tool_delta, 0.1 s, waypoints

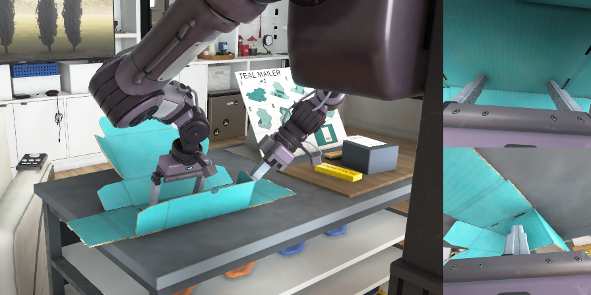R 78 407 1154, -64 77 -6, 9 0 -100, 0. L -100 445 1132, -20 94 29, -82 0 -58, 109. Base. Camera 462, 1 27 96, 100 -2 0

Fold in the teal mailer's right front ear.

R471526527500500495500 L505502506499501501501 B500500500
